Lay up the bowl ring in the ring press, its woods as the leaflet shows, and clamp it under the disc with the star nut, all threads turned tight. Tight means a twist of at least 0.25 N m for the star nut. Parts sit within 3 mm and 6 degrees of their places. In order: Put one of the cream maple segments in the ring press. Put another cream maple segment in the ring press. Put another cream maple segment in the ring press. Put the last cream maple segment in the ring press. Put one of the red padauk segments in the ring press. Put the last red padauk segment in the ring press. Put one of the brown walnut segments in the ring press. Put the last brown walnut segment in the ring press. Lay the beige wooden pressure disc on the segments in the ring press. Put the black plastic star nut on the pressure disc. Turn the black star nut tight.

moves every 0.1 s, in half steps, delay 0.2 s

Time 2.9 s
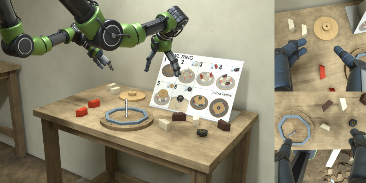C518 R525591592506600508586499449126t500425646i512574647m488574647e470543523 L456607673549578540563501422059t500539646i512463647m488463647e373564594

L355550538490484516500t500496500i500505500m500505500
L361556539475484534500t500488497i500510498m500510498
L366566538462484543500t500498500i500502500m500502500
L379574534460486545500t500502500i500499500m500499500
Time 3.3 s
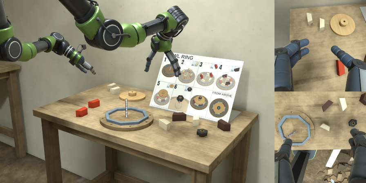C518 R525591592506600508586499449126t500425646i512574647m488574647e471543523 L432614679547574548569503427048t500533645i512468647m488468647e364566584

L394582529466488538500
L418576520476492528500
L444566513
L468544506494498509500
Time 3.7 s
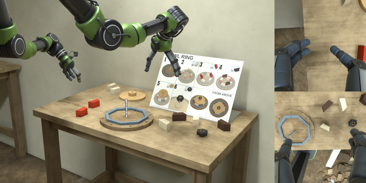C518 R525591593506600508586499449126t500425646i512574647m488574647e470543523 L412627685526591533573504432046t500532645i512469646m488469646e365565593

hold
L494506499
hold
hold
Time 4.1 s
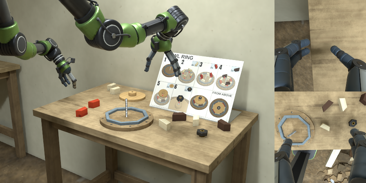C518 R525591593506600508586499449126t500425646i512574647m488574647e470543523 L407635686521593530573505432047t500532645i512469646m488469646e365563598

hold
hold
L499496496
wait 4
B503499500
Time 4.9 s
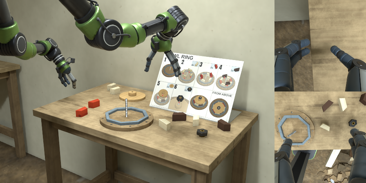C518 R525591592506600508586499449126t500425646i512574647m488574647e470543523 L406635686520593530574506432047t500532645i512469646m488469646e365563598

B509497500
B518495500
B528492500
B537489500
B543487500
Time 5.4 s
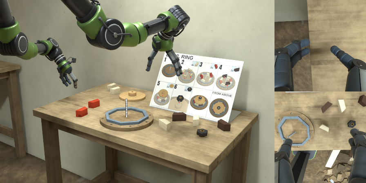C518 R527591593506599508586499449126t500425646i512574647m488574647e474542525 L409634687521593530574505433047t500532645i512469646m488469646e368563599

B548486499
B551485499
B553485500
B553485500
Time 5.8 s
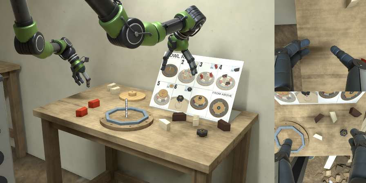C518 R546592599506600508586499448126t500425646i512574647m488574647e491542530 L427635693520593530573506432047t500532645i512469646m488469646e385563605

B551485500
B547486499
B542488500
B536490500
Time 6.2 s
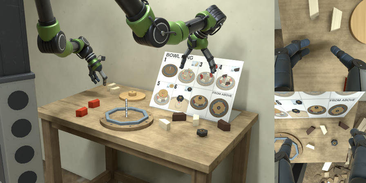C518 R568591606506600508586499448126t500425646i512574647m488574647e513543537 L449635700520593530573506432047t500532645i512469646m488469646e407563612

B527492500
B518495499
hold
hold
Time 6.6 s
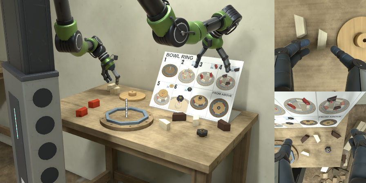C518 R583592611506600508586499448126t500425646i512574647m488574647e528543542 L465635705520593530573506432047t500532645i512469646m488469646e422563616

hold
hold
hold
hold
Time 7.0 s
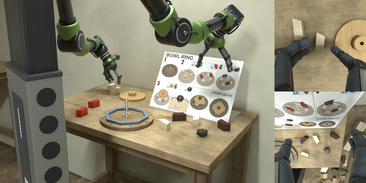C518 R584591611506600508586499448126t500425646i512574647m488574647e529543542 L466634705521593530573506432047t500532645i512469646m488469646e424564617

hold
hold
hold
hold
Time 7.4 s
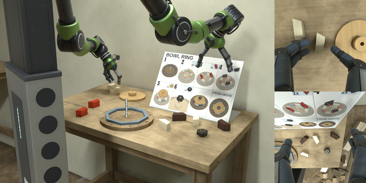C518 R585592612506600508586499448126t500425646i512574647m488574647e530542543 L467635705520593530573506432047t500532645i512469646m488469646e424563618

hold
hold
hold
L502514500
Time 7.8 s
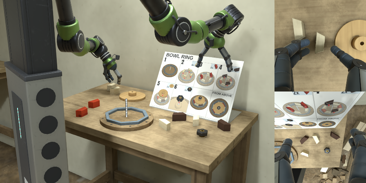C518 R584591611506600508586499448126t500425646i512574647m488574647e530543542 L466635705520593530573506432047t500532645i512469646m488469646e424563617

L503528505
L503546507500498500500
L503552507
L503550505
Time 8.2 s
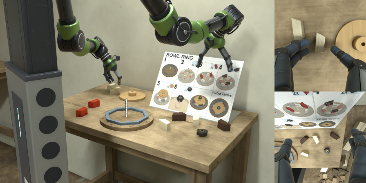C518 R585591612506600508586499448126t500425646i512574647m488574647e530543543 L467637706520593530573506432047t500532645i512469646m488469646e425563618

L502538500
L500522500
hold
hold
